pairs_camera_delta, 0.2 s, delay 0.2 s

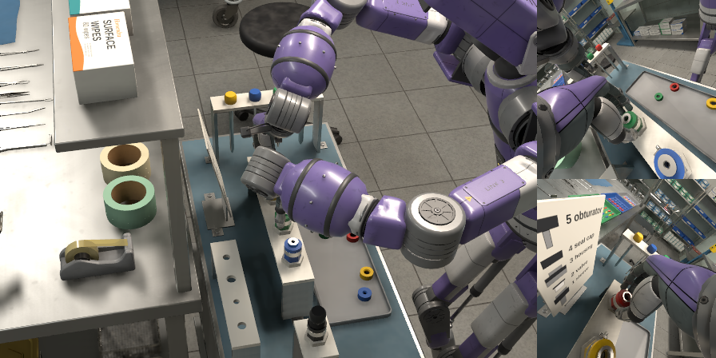R -6 -47 1699, 0 74 68, -26 -66 71, 35, tips 14 21 125, 24 71 126, 6 71 125, -10 43 56. L 28 64 1579, 0 74 67, -17 66 -73, 35, tips 15 -21 125, 25 -70 126, 7 -71 125, -10 -42 56. Base. Camera 1268, 1 -74 -68

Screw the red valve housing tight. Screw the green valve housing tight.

R: position x=-1 y=+1 z=+2 rotation rx=+0.5 ry=-34.1 rz=-31.4 grip=+4 thumb thumb_x=+1 thumb_y=-2 thumb_z=+0 index index_x=+0 index_y=+2 index_z=+0 middle middle_x=+0 middle_y=+2 middle_z=+0 ring ring_x=+0 ring_y=-2 ring_z=+9 | L: position x=+1 y=+3 z=+1 rotation rx=+0.3 ry=-31.9 rz=-28.8 grip=+5 thumb thumb_x=+0 thumb_y=+2 thumb_z=+0 index index_x=+0 index_y=-3 index_z=+0 middle middle_x=+0 middle_y=-2 middle_z=+0 ring ring_x=+0 ring_y=+2 ring_z=+9
